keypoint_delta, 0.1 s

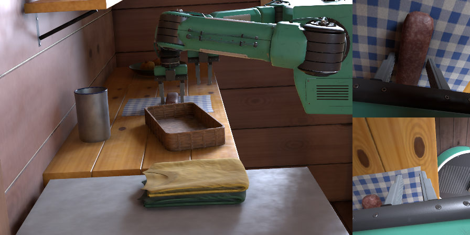R 79 408 2106, 0 100 0, 100 0 -3, 30. L -38 445 1982, 0 100 0, 100 0 -3, 56. Base. Camera 1261, -1 25 97, 100 6 0

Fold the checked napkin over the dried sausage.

R500500500 L500498499500499501500499501 B500500500
